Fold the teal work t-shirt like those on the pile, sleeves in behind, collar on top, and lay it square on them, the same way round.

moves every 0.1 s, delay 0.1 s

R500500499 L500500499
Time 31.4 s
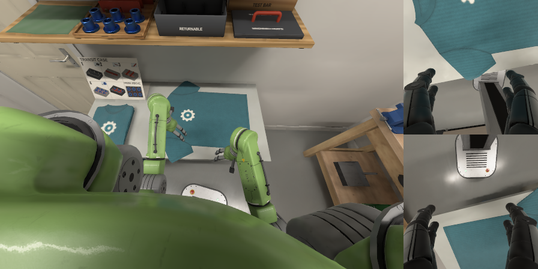C564 R537664294500600500404500527126t518426647i518574647m482574647r482426647e554621221 L459664331500600500596500473126t518574647i518426647m482426647r482574647e457620257

hold
Re500499500 Le500507502
hold
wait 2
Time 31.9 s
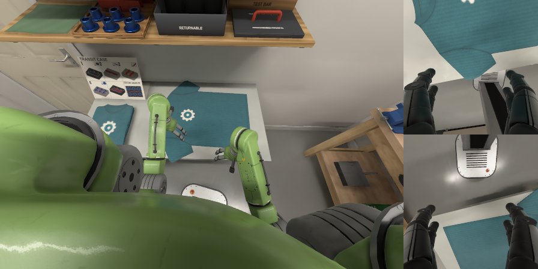C564 R537663294500600500404500527126t518426647i518574647m482574647r482426647e554620221 L459663331500600500596500473126t518574647i518426647m482426647r482574647e457621257

hold
L500499499 B502500501
B509500507
B522500518
B535500528
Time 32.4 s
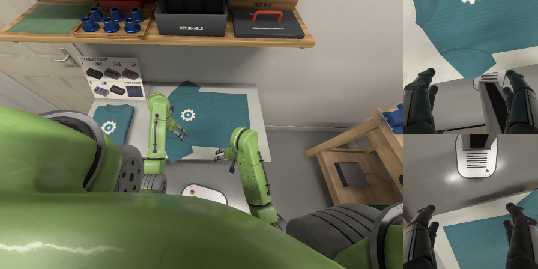C563 R537663294500600500404500527126t518426647i518574647m482574647r482426647e554620222 L459663332500600500596500473126t518574647i518426647m482426647r482574647e457621258

B544500535
B549501538
B549501538
B544501535
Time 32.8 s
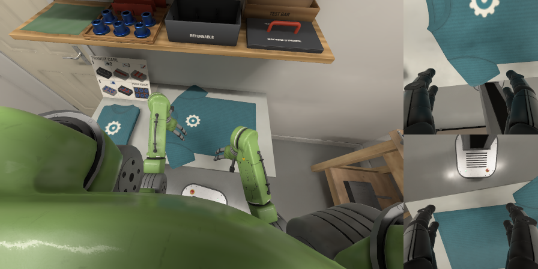C564 R537663294500600500404500527126t518426647i518574647m482574647r482426647e554620224 L459663332499600500596500473126t518574647i518426647m482426647r482574647e456621259

B534500528
B522500518
R498497493 B509500508
hold
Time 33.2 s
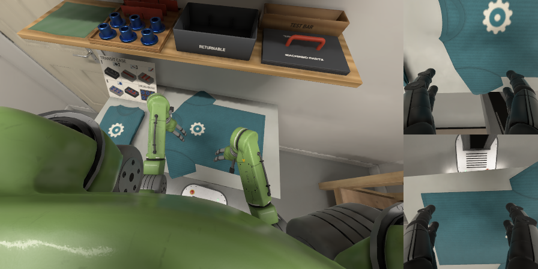C564 R536663292500600499404500527126t518426647i518574647m482574647r482426647e554620218 L458663329500600499596500473126t518574647i518426647m482426647r482574647e456621254

hold
hold
hold
hold
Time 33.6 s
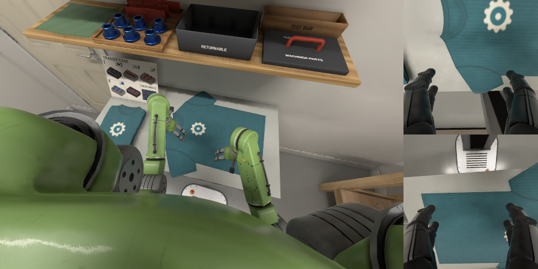C563 R537663294500600500404500527126t518426647i518574647m482574647r482426647e554620222 L459663332500600500596500473126t518574647i518426647m482426647r482574647e457621258

hold
hold
hold
hold
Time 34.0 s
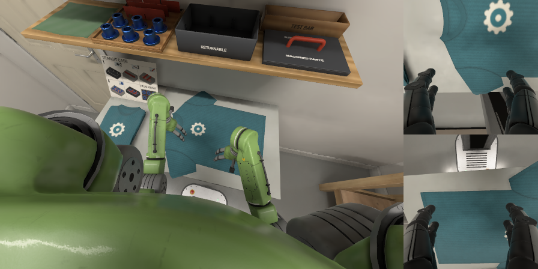C564 R537663293500600500404500527126t518426647i518574647m482574647r482426647e554620220 L459663331500600500596500473126t518574647i518426647m482426647r482574647e456621256

R503501499500497500500t500502501i500497501m500497501r500503501 L499501499500503500500t500498501i500504501m500504501r500496501
R507503501500494500500t500507502i500490503m500490503r500510503 L499503501500506500500t500493502i500510503m500510503r500490503
R509505502500493500500t500502501i500497501m500497501r500503501 L498505502500507500500t500498501i500503501m500503501r500497501
R510506501500492500500t500507502i500489503m500489503r500511503 L498506502500508500500t500492502i500511503m500511503r500489503
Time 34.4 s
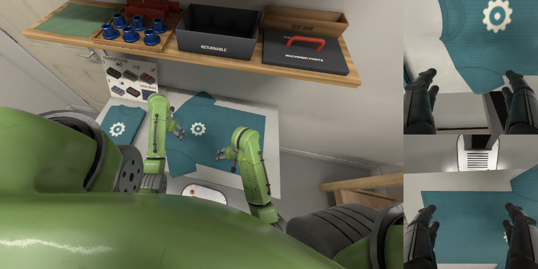C564 R538664294500600500403500523126t518429648i518570648m482571648r482430648e554620221 L458664332500600500595500469126t518572648i518430648m482430648r482570648e457622258

R511507501500490500500t500498498i500503498m500503498r500497498 L498506502500510500500t500501498i500498498m500498498r500502498
R513507501500489500500t500501500i500498500m500498500r500502500 L498507501500511500500t500499500i500502500m500502500r500498500
R514507501501489500500t500511502i500483502m500483502r500517502 L497507501501511500500t500489502i500517502m500517502r500483502
R515508501501488500500t500502499i500500498m500500498r500500498 L496508502501512500500t500498499i500500498m500500498r500500498
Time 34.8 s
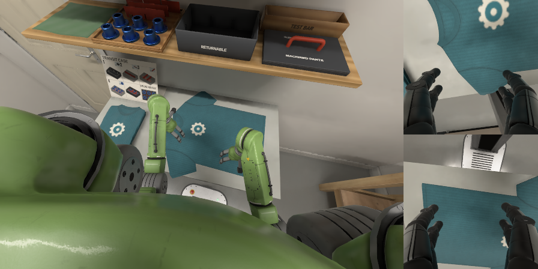C564 R544667295500600500400500506118t518431648i518566648m482566648r482434648e553620220 L457667333500600499589500454118t518568648i518434648m482434648r482566648e457625258

R516509502500486499500t500504500i500497500m500497500r500503500 L496509502500514500500t500496499i500504500m500504500r500496500
R517510502500485499500t500496498i500509497m500509497r500491497 L497509503500515500500t500504498i500491497m500491497r500509497
R518510502500485500500t500501499i500500499m500500499r500500499 L497509503500515500500t500500499i500500499m500500499r500500499
R519510502500485500500t500507501i500491501m500491501r500509501 L496510503500515500500i500497498m500497498r500503498
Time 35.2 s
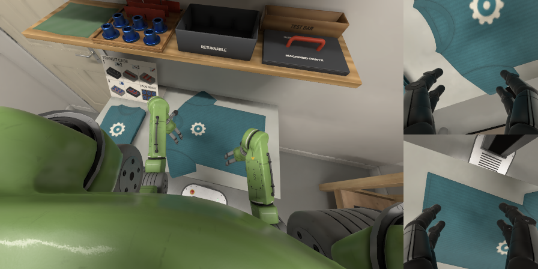C564 R551671296500600500401500485111t518436648i518563648m482563648r482437648e552621220 L456671334500600500577500436110t518564647i518438648m482438648r482562648e457627259

R519510503501484500500t500502499i500502499m500502499r500498499 L495511503501516500500
R519511502501483500500i500502499m500502499r500498499 L496511503501517500500t500499499i500499499m500499499r500501499
R520511502500483499500 L496511503500517500500t500499500
R520511502500483499500t500500499 L496511503500517500500t500498500i500502500m500502500r500498500
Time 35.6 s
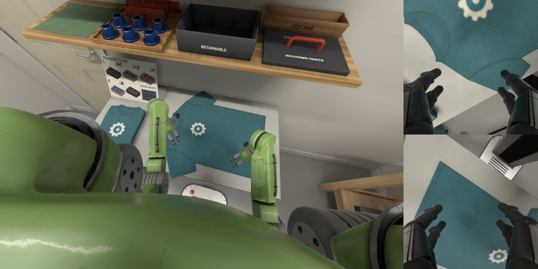C564 R558676297499600500407499464106t518439647i518561648m482561648r482439648e551621221 L454676335500600500562500421110t518563647i518437647m482437647r482563647e456629260

R521511503500483500500t500503500i500498500m500498500r500502500 L495511503500517500500t500495501i500506501m500506501r500494501
R521512502500483500500t500508501i500490501m500490501r500510501e500500504 L495511503501517500500t500498500i500503500m500503500r500497500e500509503
R520512502501483499500t500502500i500498499m500498499r500502499 L496511503501517500500t500497500i500506501m500506501r500494501
R519511502501483499500t500506501i500492501m500492501r500508501 L496510503500517500500t500491501i500514501m500514501r500486501
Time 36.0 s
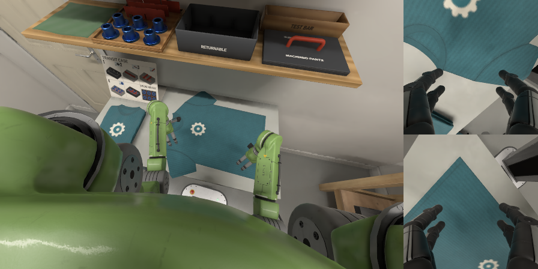C564 R568681298499600500421499439098t518443647i518557648m482557648r482443648e550621224 L452681337500600500536500407102t518559647i518441647m482441647r482559647e456632262

R519509503500484500500t500498499i500502499m500502499r500498499 L496510503500516500500t500499500i500501500m500501500r500499500
R519510502500485500500t500501500i500495500m500495500r500505500 L496511502500515500500t500497500i500507500m500507500r500493500
R519510502501485499500t500508500i500485500m500485500r500515500 L496510503501515500500t500502499i500495499m500495499r500505499
R517510502500485499500t500502500i500498500m500498500r500502500 L496509502501515500500i500498499m500498499r500502499
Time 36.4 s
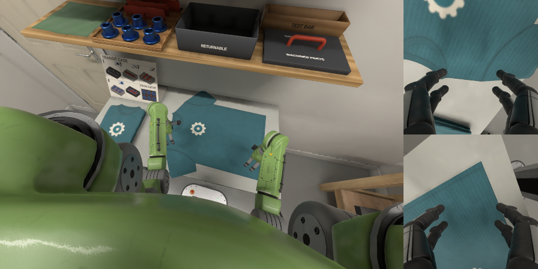C564 R577685300499600500438499422094t518444647i518554647m482554647r482446647e551621228 L450685339500600500513500401090t518555647i518449647m482449647r482551647e456634263

R516509502500486500500i500504499m500504499r500496499 L497508502500514500500t500500499r500504499
R515508501501487500500t500498499i500507499m500507499r500493499 L497508502500513500500t500497500i500501500m500501500r500500499
R514507501501488499500 L496508502500512500500t500498500i500501500m500501500r500499500
R513507501500489499500t500502500i500500499m500499500r500501500 L497507501500511500500t500497500i500502500m500502500r500498500
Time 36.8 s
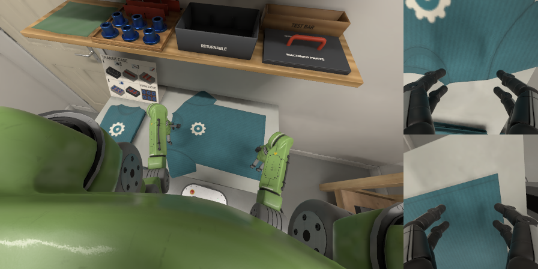C564 R584690301499600500456500410090t518446647i518553647m482553647r482447647e552622231 L449689340500600500492500400092t518554646i518446647m482446647r482554646e456635264

R512506501500490500500i500499500 L497506501501510500500t500495500i500505500m500505500r500494500
R510506500500492500500t500502500i500497500m500497500r500503500 L498505501501508500500t500499500i500502500m500502500r500497500
R509505500500493500500t500505500i500495500m500496500r500504500 L498504501500507500500t500497500i500506500m500506500r500494500
R508504501500494500500t500509500i500489500m500490500r500510500 L499504500500506500500t500491500i500514500m500514500r500486500
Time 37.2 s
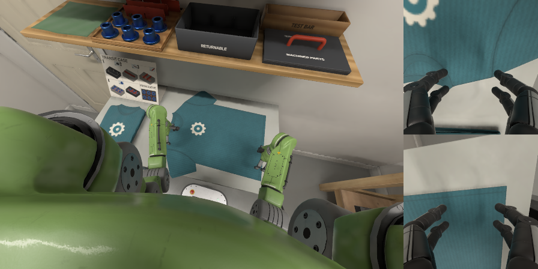C564 R589693302499600499469499405087t518449647i518552646m482551647r482449647e554622234 L448692341501600500478500402085t518551647i518450647m482450647r482550646e456635265

R504501500501496500500t500501500i500497500m500497500r500503500 L499502500500504500500t500500501i500502500m500502500r500499500
Rt500497500i500503500m500502500r500498500 Lt500503500i500495500m500495500r500505500
R500499499500500499500 Lm500492500
hold
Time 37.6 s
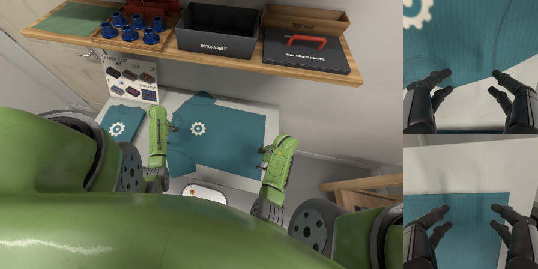C564 R590693302499600500474500404081t518451647i518548646m482548647r482452647e554622234 L447693342501600500473500404081t518550647i518452647m482452647r482548647e455635265

hold
hold
hold
R499501499t500502500i500499500 L500501499t500495500i500504500m500504500r500496500
R499502499t500508500i500490500m500490500r500510500 L500502499t500491500i500509500m500509500r500491500
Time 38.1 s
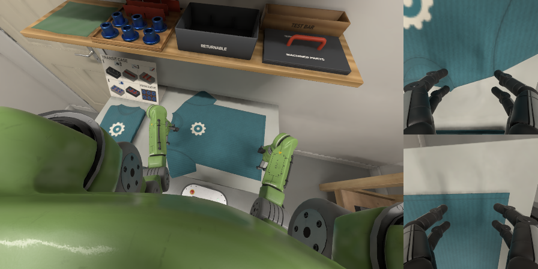C564 R590693302500600500473500404084t518450647i518550646m482550647r482450647e554623234 L447693342501600500473500404084t518550647i518450647m482451647r482550646e455635265

R500504499t500503500i500497500m500498500r500502500 L500504499t500496500i500502500m500501500r500498500
R500507499t500503500i500495500m500495500r500505500 L500506499t500498500i500504500m500504500r500495500
R500509499i500495500m500495500r500505500 L500509500i500505500m500505500r500495500
R500510500m500495500r500505500 L499511500t500499500i500505500m500505500
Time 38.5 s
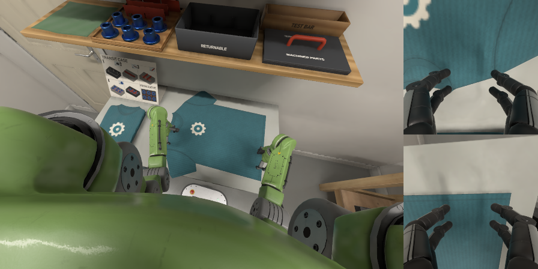C564 R590696302500600500473500404072t518455647i518544646m482544647r482456647e554623235 L447696342501600499473500404072t518545647i518456647m482457647r482543646e455636265

R500512500t500503500m500496500r500504500 L499512500t500496500i500504500
R500512499t500501500 L499512499t500493499i500509499m500509499r500491499
R500513499t500508500i500489499m500489499r500511499 L500513499t500498500i500501500m500501500r500499500
R500513499t500502500i500499500m500499500r500501500 L500512500t500499500r500501500
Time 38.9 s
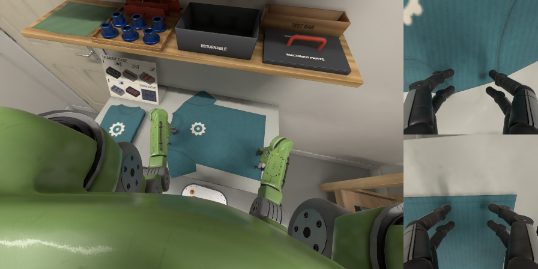C564 R590702302500600500473500404064t518458647i518538646m482538647r482462647e555625235 L447702342501600499473499404060t518539646i518463646m482463646r482536646e455636266

R499512499t500505500i500495500m500495500r500505500 L500512500
R499511499t500499500i500505501m500505500r500495500 L499511499
R499510499 L499509500
R500507499i500504500 L500508500
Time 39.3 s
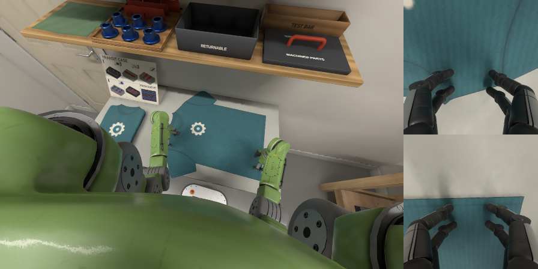C564 R590707302500600500473500404061t518460647i518538647m482538647r482462647e555626236 L447707342501600499473500404063t518540646i518460647m482460647r482539646e455637266

R500505499 L500505500
R500503499 L500502499
R500503499i500501500 L500502498
Li500499500m500499500
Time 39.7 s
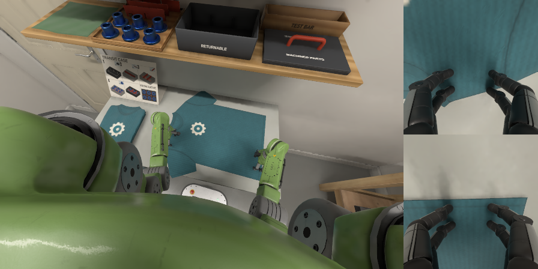C564 R590708303500600500473500404063t518460647i518539646m482539646r482461646e555627237 L447708343501600500473500404063t518540646i518460647m482461647r482539646e456637267

Rr500498501 L500502499m500499500
Ri500502501r500497501
Rt500502500i500499501m500498501r500500501 Lt500498500i500502500m500502500r500498500
Rt500505500i500492500m500492500r500507500 Lt500494499i500509499m500509499r500491499
Rt500511499i500484498m500484498r500516498 Lt500488498i500518497m500518497r500482497
Rt500514497i500479496m500480496r500521496 Lt500484498i500522496m500522496r500478496
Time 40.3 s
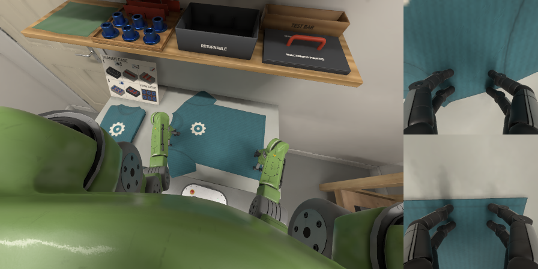C564 R590708303500600500473500404057t518463647i518536646m482536646r482464646e555627237 L447708343501600500473500404056t518536646i518464646m482465646r482535646e455637267

Rt500511498i500485497m500486497r500515497 Lt500489499i500515498m500515498r500486498
Rt500507499i500493499m500493499r500508499 Lt500494500i500507500m500507500r500494500
Rt500503501i500499501m500498501r500502501 Lt500497500m500502501
Ri500501502m500501502r500500502 Lt500498500i500499501m500500501r500500501
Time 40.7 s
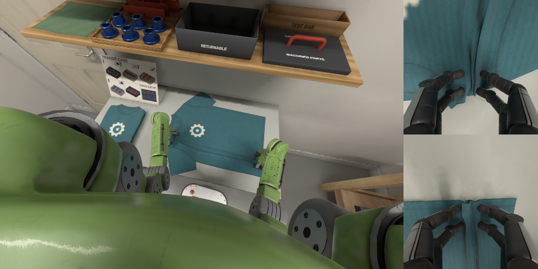C564 R590708303500600500473500404027t518476644i518520644m482520644r482481644e555627236 L447709342501600500473500404026t518523645i518482644m482481644r482519644e455637266

Rt500498502i500504502m500503502r500496502 Lt500501501i500496501m500497501r500503501
Rt500494501i500509502m500508502r500491502 Lt500507502i500491502m500491502r500509502
Rt500491501i500512502m500511502r500488502 Lt500510502i500487502m500487502r500513502
Rt500491501i500511501m500511501r500488501 Lt500510502i500488502m500487502r500511502
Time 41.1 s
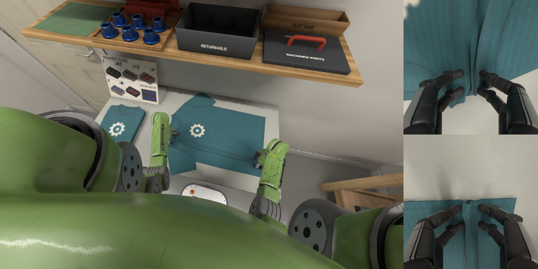C564 R590708303500600500473500404031t518475646i518522645m482523645r482478645e555627237 L447708343501600500473500404029t518524645i518479645m482479645r482521645e455637267

Rt500493501i500510501m500510501r500489501 Lt500508501i500490501m500489501r500508501
Ri500508501m500508501r500491501 Li500492501m500492501r500505501
Rm500506501r500493501 Lt500504500m500494501r500504501
Rt500502500i500500501m500500501r500500501 Lt500498500i500500501m500500501r500500501
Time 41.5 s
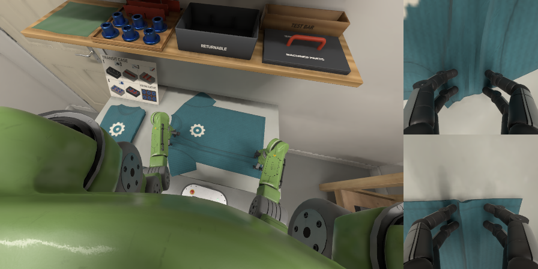C564 R590708303500600500473500404051t518466647i518533646m482533646r482467646e555627237 L447708343501600500473500404051t518534647i518466646m482467646r482532647e455637267

Rt500505499i500493499m500493499r500507499 Lt500492498i500511498m500510498r500489498
Rt500515497i500479495m500478495r500522495 Lt500482496i500525494m500525494r500475493
Rt500524492i500466488m500466488r500534488 Lt500474491i500537486m500536486r500464485
Rt500520494i500473491m500473491r500527491 Lt500482495i500524492m500524492r500477492
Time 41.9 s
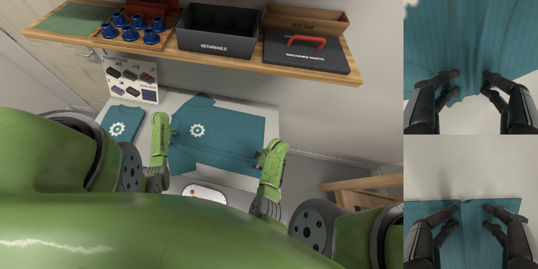C564 R590708303500600500473500404029t518476645i518521644m482521644r482479644e555627237 L447709343501600500473500404024t518522644i518482643m482481643r482517643e455637267

Rt500509499i500489498m500489498r500511498 Lt500493499i500508499m500508499r500493499
Rt500501502i500501503m500498502r500502502 Lt500500502i500498503m500502502r500498502
Rt500499502i500502503m500499502r500500502 Lt500501502i500497503m500500502r500500502
Rt500494503i500509504m500506503r500494503 Lt500506503i500491504m500494503r500507503
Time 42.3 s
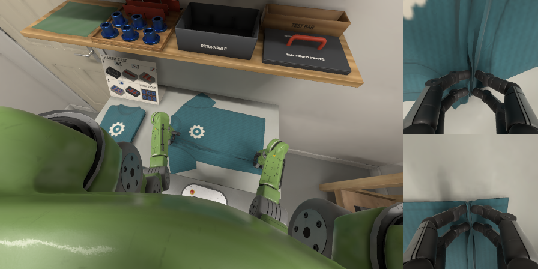C564 R590709302500600500473500404005t518487643i518508642m482510642r482489643e555627236 L447709342501600500473500404006t518513643i518492642m482489643r482510642e455637266

Rt500488503i500516504m500514503r500486503 Lt500512503i500484504m500487503r500514503
Rt500487502i500517503m500517503r500484503 Lt500513502i500483503m500485503r500516503
Rt500487502i500515503m500516503r500485503 Lt500511502i500487502m500486502r500512502
Rt500490502i500512502m500512502r500488502 Lt500508501i500490501m500488501
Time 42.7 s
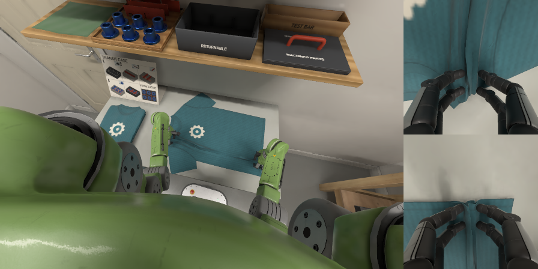C564 R590708303500600500473500404026t518478645i518520645m482520645r482480645e555627237 L447708343501600500473500404028t518523646i518479645m482480645r482521645e455637267

Rt500493501i500509501m500509501r500491501 Lt500506501i500493501m500491501r500504501
Ri500507501r500493501 Li500494501m500493501r500503501
Rt500501500i500500501m500499500r500500501 Lt499500500i500500501m500499500r500499500
Rt500513497i500483496m500483496r500517496 Lt500488497i500516496m500516497r500485496
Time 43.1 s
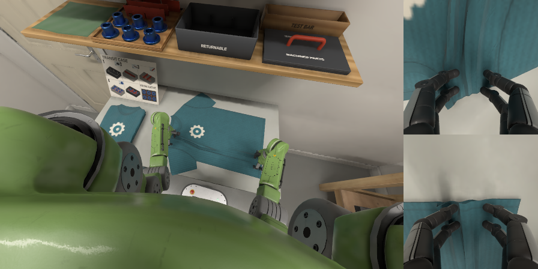C564 R590708303500600500473500404046t518469647i518531646m482531646r482470646e555627237 L447708343501600500473500404044t518530647i518471646m482469646r482527646e455637267

Rt500524492i500467488m500467488r500533488 Lt500477492i500532488m500532489r500470488
Rt500531487i500458479m500458480r500542479 Lt500470488i500541480m500541481r500460480
Rt500520493i500473488m500473488r500526488 Lt500481493i500526488m500526488r500475488
Rt500508499i500490498m500487497r500513496 Lt500492499i500509498m500514496r500486496
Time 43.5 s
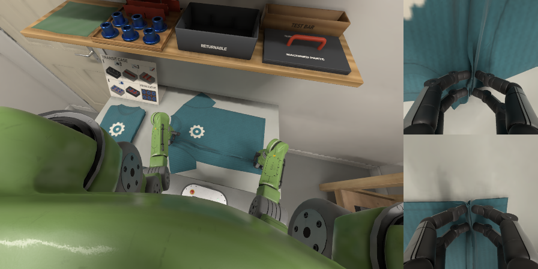C564 R590709302500600500473500404002t518488641i518507639m482509640r482491640e555627236 L447709342501600500473500404003t518512641i518494639m482489641r482509641e455637266

Rt500506500i500492499m500490498r500511498 Lt500494499i500507499m500511497r500489497
Rt500499501i500501502m500499501r500501501 Lt500501501i500499502m500503500r500498500
Rt500492502i500511504m500510503r500490503 Lt500508503i500488504m500493503r500509503
Rt500489503i500515505m500513504r500486504 Lt500511504i500485505m500489504r500513504
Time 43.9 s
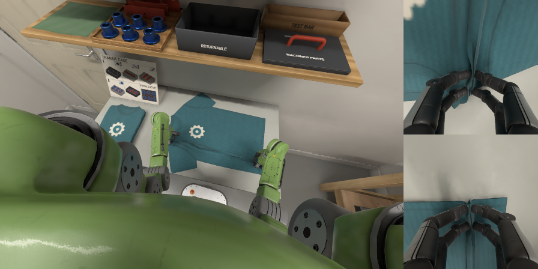C564 R590708302500600500473500404005t518487644i518509643m482510643r482490643e555627236 L447709342501600500473500404005t518513643i518492642m482488643r482510643e455637267

Rt500489503i500515504m500514504r500486504 Lt500510503i500486504m500488503r500514503
Rt500491503i500512503m500511503r500488503 Lt500508502m500489502r500508502
Rt500494502i500510502m500509502r500491502 Lt500506501i500494501m500492502
Rt500496501r500492501 Lm500494502
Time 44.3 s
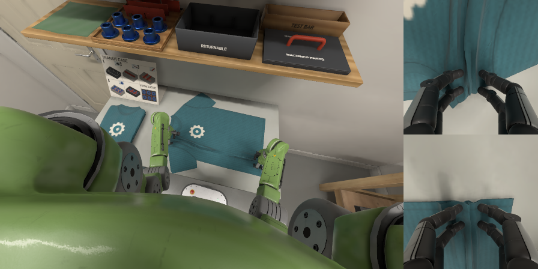C564 R590708303500600500473500404030t518477647i518523647m482523647r482478647e555627237 L447708343501600500473500404029t518523647i518478646m482477646r482523646e455637267

Rt500503499i500497499m500497499r500503499 Lt500499500i500501500m500499500r500499500
Rt500511496i500484495m500484495r500516495 Lt500490497i500513496m500512496r500487496
Rt500520492i500472489m500472489r500528489 Lt500481493i500526490m500525490r500475490
Rt500523490i500467484m500468484r500532484 Lt500476490i500532484m500533485r500468484
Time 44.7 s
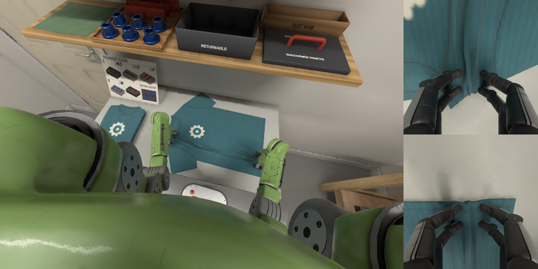C564 R590708303500600500473500404018t518482645i518516644m482516644r482484644e555627237 L447708343501600500473500404019t518519645i518484645m482482645r482517645e455637267

Rt500513495i500481492m500481492r500519492 Lt500485494i500520491m500521491r500480491
Rt500506499i500491498m500489497r500511497 Lt500493498i500509497m500511496r500488496
Rt500505500i500493499m500491498r500509498 Lt500495499i500508498m500509497r500490497
Rt500504500i500494499m500493498r500508498 Lt500496499i500506499m500508498r500492497
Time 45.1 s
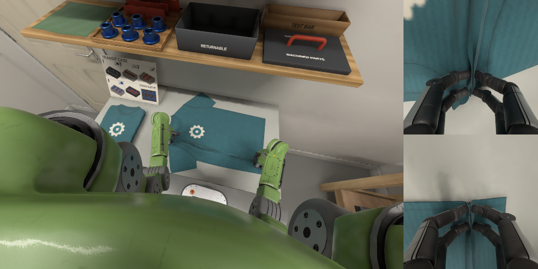C564 R590709302500600500473500404003t518489643i518508642m482509643r482491643e555627236 L447709342501600500473500404003t518511643i518492642m482489643r482510643e455637266

Rt500506499i500493498m500491497r500509497 Lt500494499i500508498m500510497r500490497
Rr500509497 Lt500491497i500511496m500513495r500486495
Rt500508497i500490496m500489496r500511496 Lt500488495i500516493m500518492r500482492
Rt500512495i500483492m500482492r500518492 Lt500482491i500523487m500525487r500474486
Rt500515493i500479489m500478489r500522489 Lt500479489i500527484m500529484r500471483
Rt500523487i500469481m500468480r500532480 Lt500476487i500531480m500533480r500467479
Rt500524486i500468479m500467478r500533478 Lt500476486i500532479m500534478r500466478
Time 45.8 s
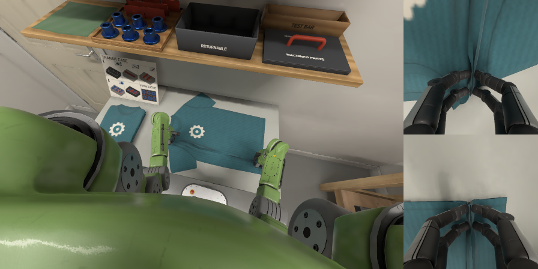C564 R590708303500600500473500404001t518490644i518508644m482508644r482491644e555627236 L447709342501600499473500404002t518510644i518493643m482490644r482510644e455637267

Rt500525486i500467479m500466478r500534478 Lt500476486
Lr500465478
Ri500467478
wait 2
R500498499e501494501 L500497500e500493500
R500495501 L501493502501500500500
R501492503501501500500m500466477r500535477 L501491503m500534478
R501490502 L501490503501500500500t500476486
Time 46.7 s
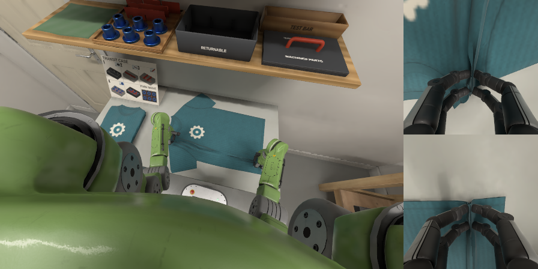C564 R590709303500600500473500404001t518490645i518508644m482508644r482491644e555627237 L447709343501600500473500404002t518510644i518493643m482490644r482509644e455637267

R502488503502500500500t500525485 L501488504502500500500
R502488505 L501488504
R502487506502500500500 L501488505502500499500
R502487507502500499500 L502487507
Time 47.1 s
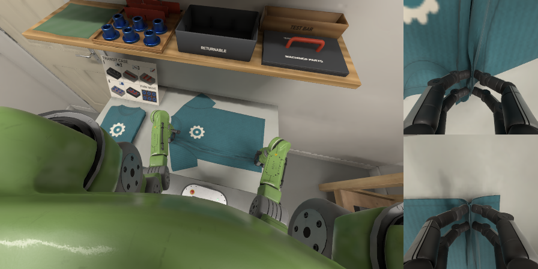C564 R591704305500600502473502404001t518490645i518508644m482508644r482491644e556626237 L448704345501600502473502404002t518510644i518492643m482490644r482509644e455636267

R503487507502500499500 L502486508502500499500
R503486508503500499500 L502486509503500499500
R503486510504500499500 L502486510504500499500
R503486511504500499500 L503485511505501499500i500533478
